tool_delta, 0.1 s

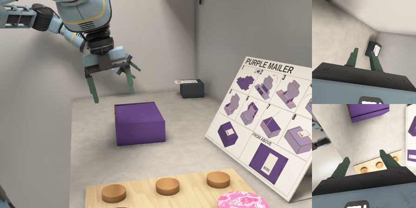R -124 196 844, 17 98 4, 97 -18 13, 90. L -113 260 1573, 68 62 40, 62 -77 14, 34. Base. Camera 397, -1 26 96, 100 4 0

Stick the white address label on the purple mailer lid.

R500500501500500500500 L503498504500502502500
